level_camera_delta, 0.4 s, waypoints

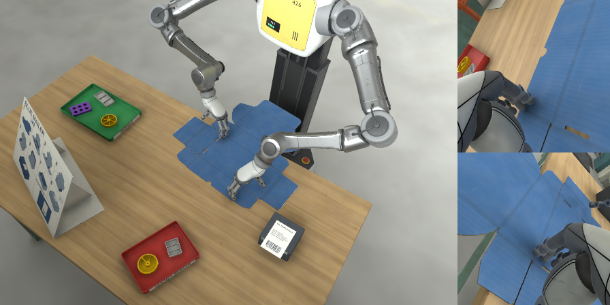R -15 1227 1042, -21 98 -5, 73 12 -68, 104, tips 9 -10 133, 25 113 135, 7 115 134, -11 113 131. L 121 1227 729, 17 98 -13, 95 -13 28, 104, tips 9 10 133, 25 -113 135, 6 -114 135, -11 -113 131. Base. Camera 2052, 3 81 59, 100 -4 0

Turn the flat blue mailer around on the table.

R443502485501501501500t500500500i500499500m499497501r500500500 L525502504500501499500i500501500m501502501 B500500500
